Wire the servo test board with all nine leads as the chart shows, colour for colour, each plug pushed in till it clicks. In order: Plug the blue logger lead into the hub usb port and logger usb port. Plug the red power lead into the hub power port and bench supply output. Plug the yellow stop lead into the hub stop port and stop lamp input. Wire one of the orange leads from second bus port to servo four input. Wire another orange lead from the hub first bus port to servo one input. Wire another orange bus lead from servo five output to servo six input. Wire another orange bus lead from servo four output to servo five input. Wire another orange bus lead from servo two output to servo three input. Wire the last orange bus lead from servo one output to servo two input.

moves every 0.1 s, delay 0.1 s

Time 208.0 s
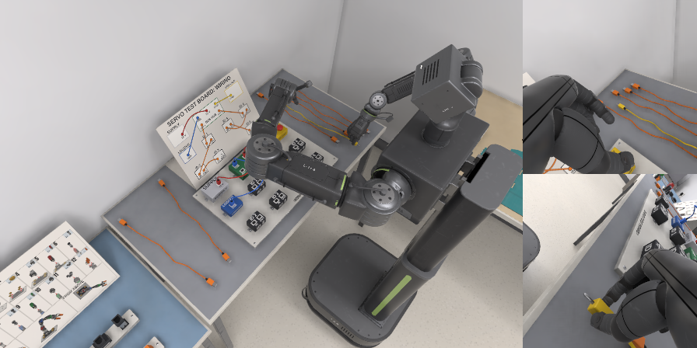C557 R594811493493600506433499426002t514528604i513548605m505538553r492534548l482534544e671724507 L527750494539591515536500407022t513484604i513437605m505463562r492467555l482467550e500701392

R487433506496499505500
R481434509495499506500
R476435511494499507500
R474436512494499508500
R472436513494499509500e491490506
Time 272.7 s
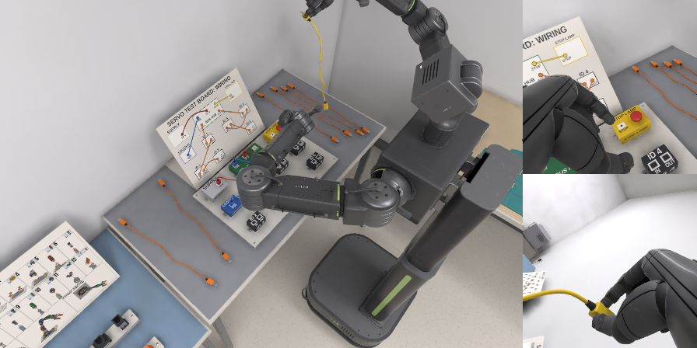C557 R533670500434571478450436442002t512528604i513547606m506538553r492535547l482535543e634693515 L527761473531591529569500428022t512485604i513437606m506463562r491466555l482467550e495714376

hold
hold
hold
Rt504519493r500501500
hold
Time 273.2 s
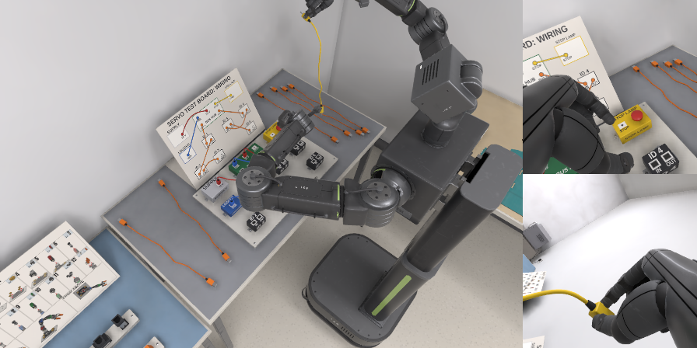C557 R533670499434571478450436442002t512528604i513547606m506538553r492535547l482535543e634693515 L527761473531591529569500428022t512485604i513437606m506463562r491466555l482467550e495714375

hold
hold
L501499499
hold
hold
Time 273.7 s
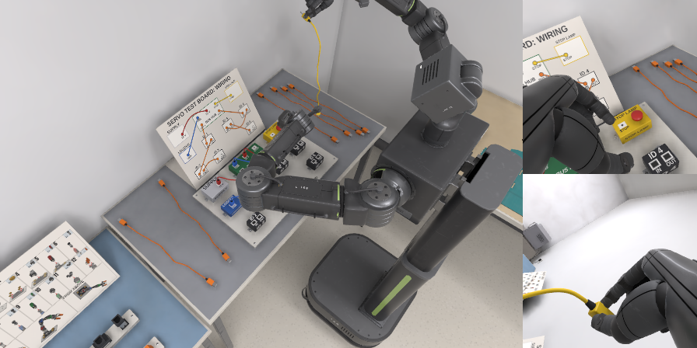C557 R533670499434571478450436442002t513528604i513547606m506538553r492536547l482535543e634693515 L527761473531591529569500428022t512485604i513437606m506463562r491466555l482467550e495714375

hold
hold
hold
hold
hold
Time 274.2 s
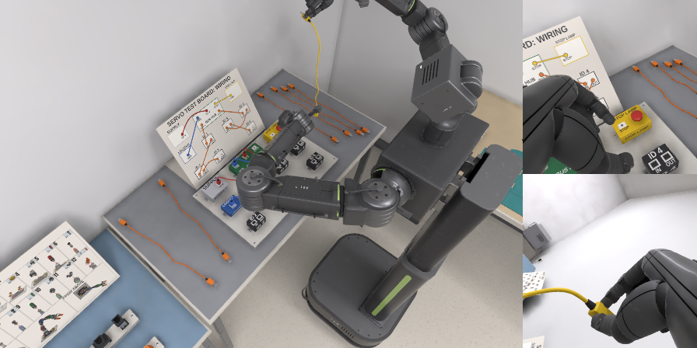C557 R533670499434571478450436442002t513528604i513547606m506538553r492536547l482535543e634693515 L527761473531591529569500428022t512485604i513437606m506463562r491466555l482467550e495714376

hold
hold
hold
hold
hold
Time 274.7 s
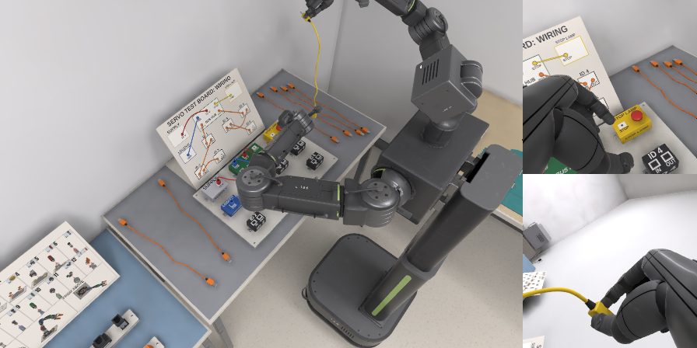C557 R533670499434571478450436442002t513528604i513547606m506538553r492536547l482535543e634693515 L527761473531591529569500428022t512485604i513437606m506463562r491466555l482467550e495714376

hold
hold
hold
hold
hold
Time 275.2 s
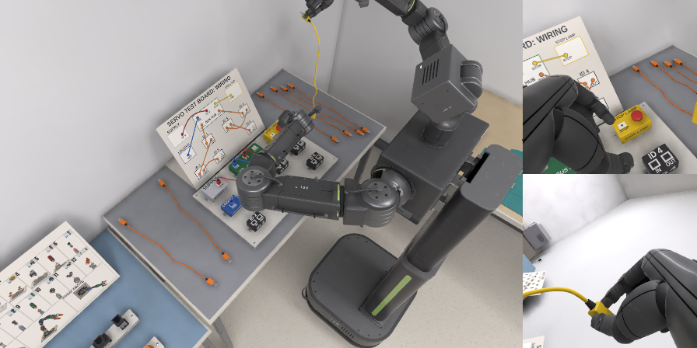C557 R533670499434571478450436442002t513528604i513547606m506538553r492536547l482535543e634693515 L527761473531591529569500428022t512485604i513437606m506463562r491466555l482467550e495714376

hold
hold
hold
hold
hold
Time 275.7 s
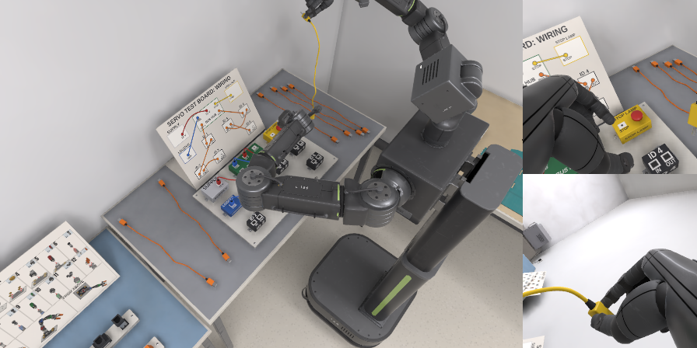C557 R533670499434571478450436442002t513528604i513547606m506538553r492536547l482535543e634693515 L527761473531591529569500428022t512485604i513437606m506463562r491466555l482467550e495714376

hold
hold
hold
hold
hold
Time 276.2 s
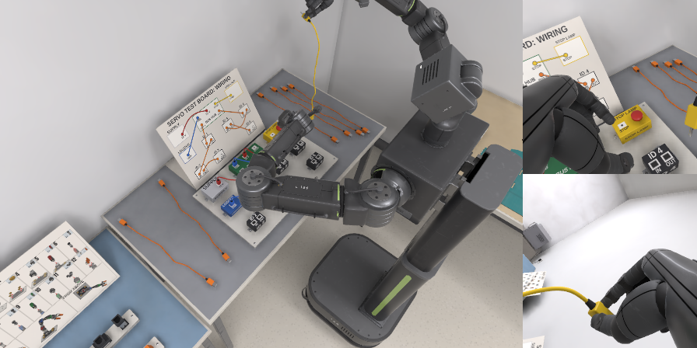C557 R533670499434571478450436442002t513528604i513547606m506538553r492536547l482535543e634693515 L527761473531591529569500428022t512485604i513437606m506463562r491466555l482467550e495714376

hold
hold
hold
hold
Rt502520493
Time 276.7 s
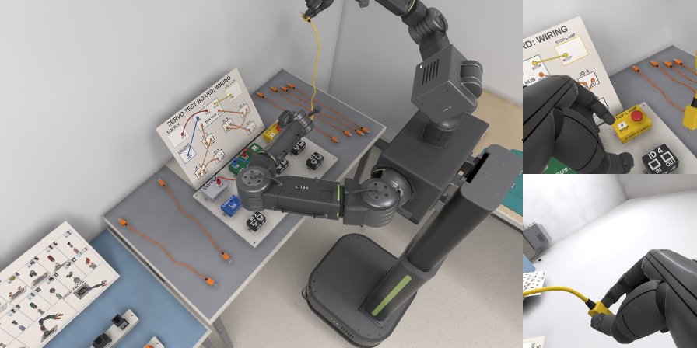C557 R533670499434571478450436442002t513528604i513547606m506538553r492536547l482535543e634693515 L527761473531591529569500428022t512485604i513437606m506463562r491466555l482467550e495714376

hold
hold
hold
hold
hold
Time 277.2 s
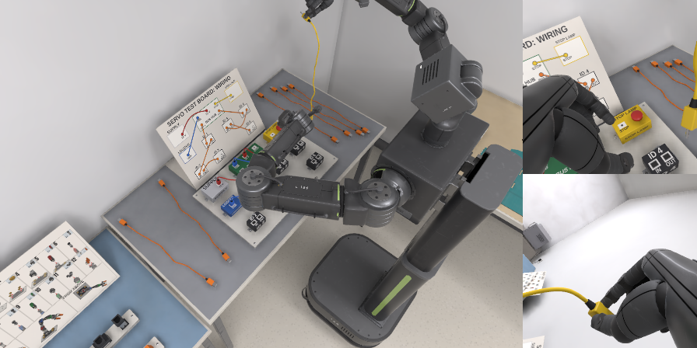C557 R533670499434571478450436442002t513527604i513547606m506538553r492536547l482535543e634693515 L527761473531591529569500428022t512485604i513437606m506463562r491466555l482467550e495714376

hold
hold
hold
hold
L503500500498497500500t500499500i500503499
L506500501497495499500t501494500i501508499m500500499r500500499l501500499
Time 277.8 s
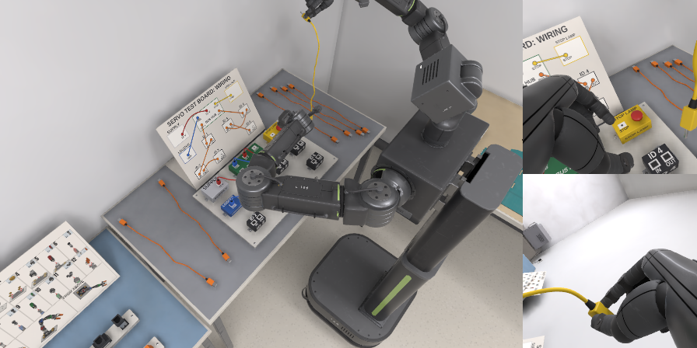C557 R533670499434571478450436442002t513527605i513547606m506538553r492536547l482535543e634693515 L527761473531591529569500428022t512485604i513437606m506463562r491466555l482467550e495714376

L511500504495490499500t500498501i500501500m499500500r500501500l501500500
L516500506493486498500e508497530
L521501508491483498500t500501500m500500501e511490539
L523501509490481497500e515483545
L523501509490480497500r500499500e517479545
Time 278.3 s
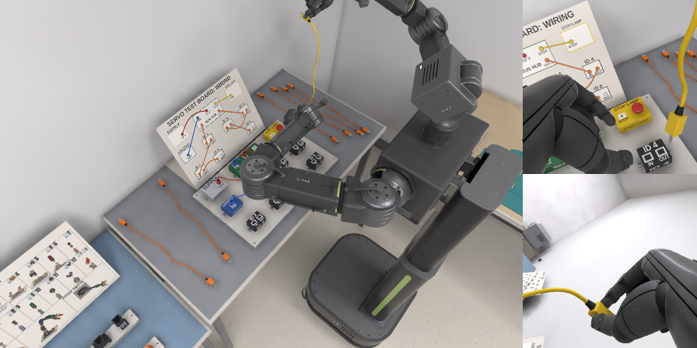C557 R533670499434571478450436442002t513527605i513547606m506538553r492536547l482535543e634693515 L532762475528592526580492440019t513483605i513439606m505463562r491467556l482467550e497713384

L522501510490480497500e519477544
Re497501500 L520501511492483498500e521477541
L518500514493487499500e521477536
L514499516e520477530
L511499517e519481526
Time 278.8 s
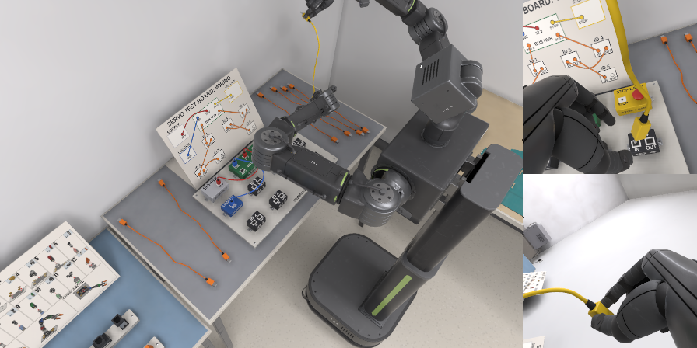C557 R533670500434571478450436442002t513527605i513547606m506538553r492536547l482535543e634693515 L540763480526594521591483462019t513483604i513439606m505463563r491466556l482467550e504704401

L508499515e514483517
L505499511e511488513
L503499506e508492509
hold
hold
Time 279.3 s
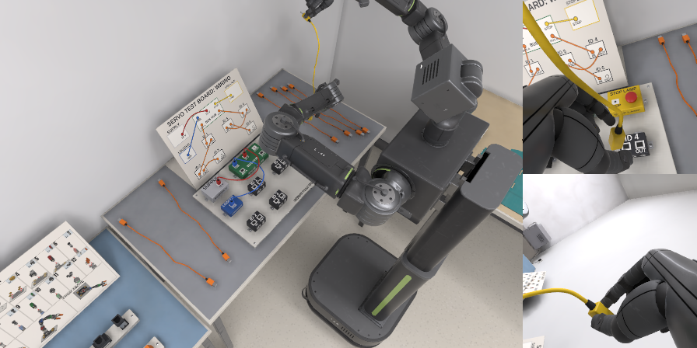C557 R533670500434571478450436442002t513527605i513547606m506538553r492536547l482535543e634693515 L543763486525595520592483464019t513483604i513439606m505463563r491466556l482467550e510698408

hold
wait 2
Lt500495500i500506500
hold
Li500506499
Lt500496500i500506500
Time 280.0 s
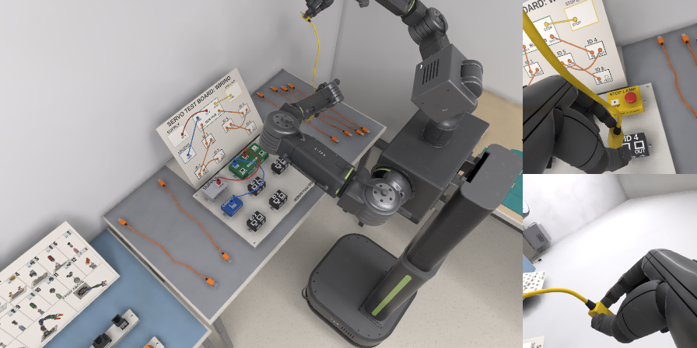C557 R533670500434571478450436442002t513527605i513547606m506538553r492536547l482535543e634693515 L543763486525595520592483464012t513479604i513444606m505463563r491466556l482467550e511697409

Li500505500
Lt500497500i501505500
Lt500496500i501506500
Lt500496500i501505500
Lt500499500i500503500
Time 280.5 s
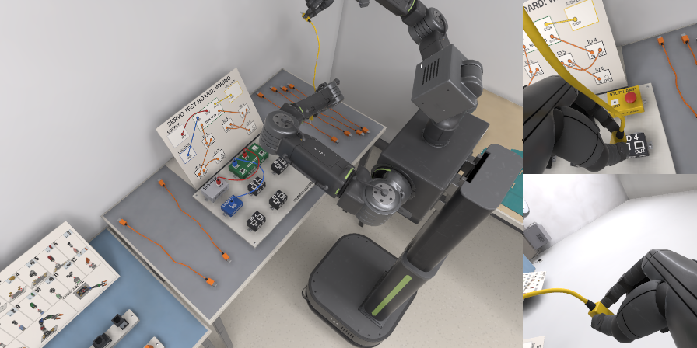C557 R533670500434571478450436442002t513527605i513547606m506538553r492536547l482535543e634693515 L543763486525595520592483464005t513474604i513451606m505463563r491466556l482467550e511697409

Lt500493498i501508497m500500499r500500499
Lt501486495i502514493m500500497r500500497l500500498
Lt502481493i503518491
Lm500500497
Lt502481493m500500497r500500498l501500498
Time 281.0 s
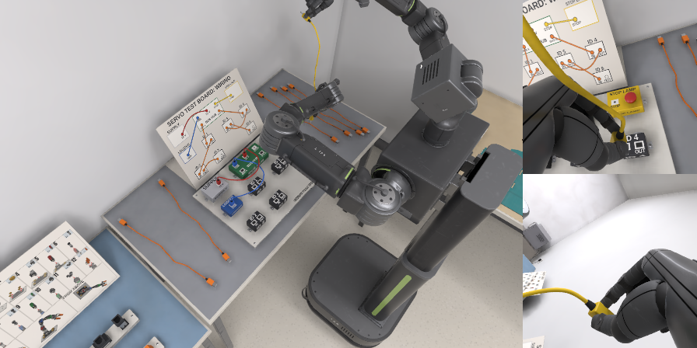C557 R533670500434571478450436442002t513527605i513547606m506538553r492536547l482535543e634693515 L543763486525595520592483464002t513473604i516453605m505463560r492466553l482467548e511697409

Li500518492r500500498
Lt504482494m500500497r500500498l501500498
hold
Lt507482494m500500498r500500498l500500498
Lt507482493m500500498r500500498
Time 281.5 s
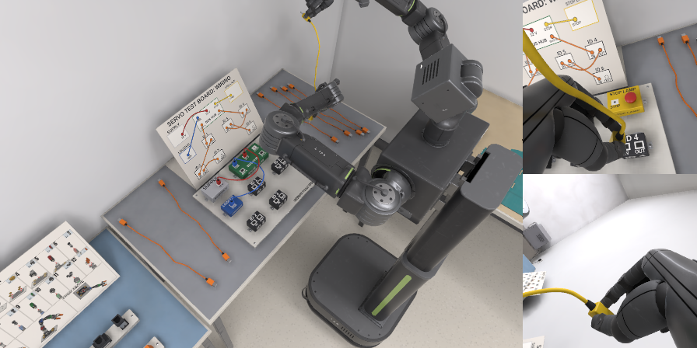C557 R533670500434571478450436442002t513527605i513547606m506538553r492536547l482535543e634693515 L543763486525595520592483464002t511472604i515453605m505463556r492466551l483467546e511697409

hold
hold
Lt503482493m500499498r500499499l500499499
hold
L500500498501500499500
L499499498503500499500
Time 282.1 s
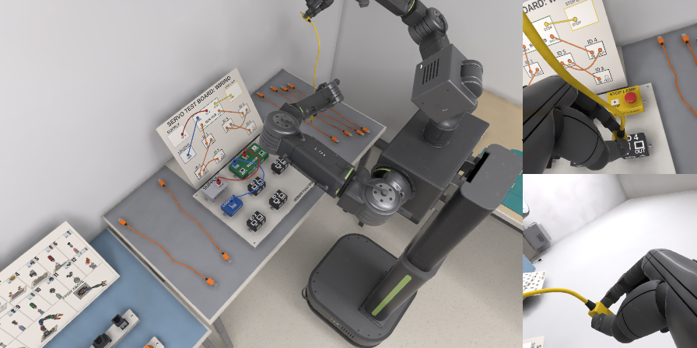C557 R533670500434571478450436442002t513527605i513547606m506538553r492536547l482535543e634693515 L543763486525595520592483464003t515472604i515453605m505462553r492466548l482466544e511697409

L497499497507499498500r500499499l500499499
L495499497512499497500
L494500496516500496500
L493500496519500495500
L493499496520500494500
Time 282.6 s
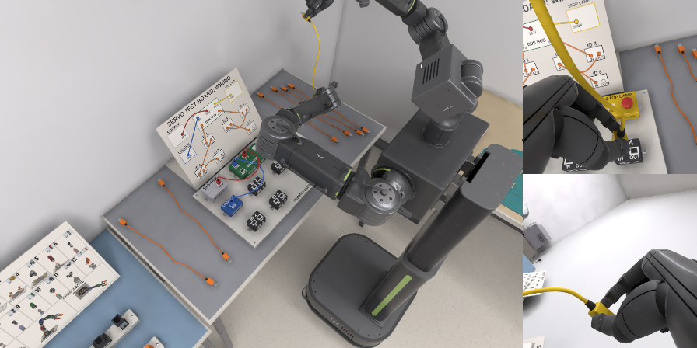C557 R533670500434571478450436442002t513527605i513547606m506538553r492536547l482535543e634693515 L542763486528591531592484463003t515472604i515453605m505462552r492465547l482465543e507699405

L493499496521500494500
L493500496521500494500e486520474
L493501495520500495500
L494503496517500495500
L496505496512500497500
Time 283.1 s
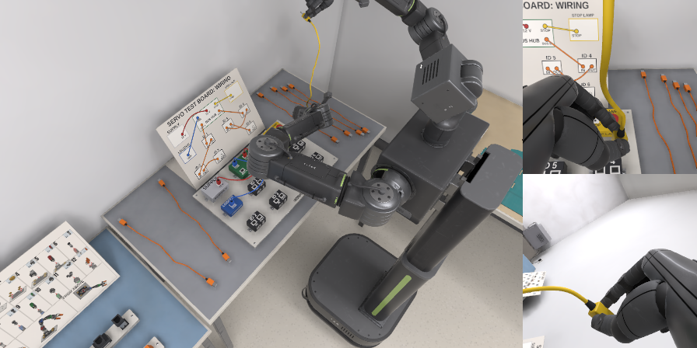C557 R533670500434571478450436442002t513527605i513547606m506538553r492536547l482535543e634693515 L539762486535576554590488459003t515472604i515453605m505462552r492465547l482465543e501707395

L498508498508500498500
L500510498
L500510499502500499500e500517496
L500508499e500518495
L500505499e500514496
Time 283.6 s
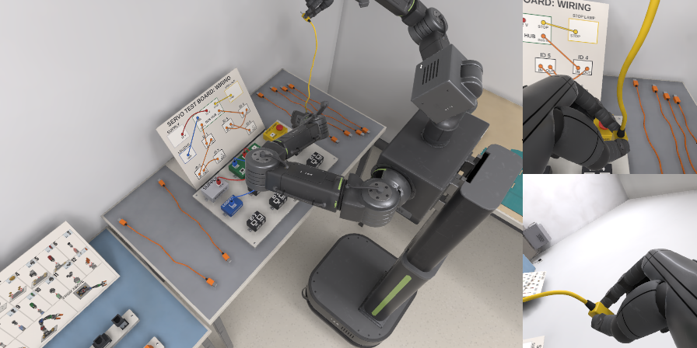C557 R533670500434571478450436442002t513527605i513547606m506538553r492536547l482535543e634693515 L538765485537569562590490458003t515472604i515453605m505462552r492465547l482465543e499714390

Le500509497
L500501498
hold
hold
hold
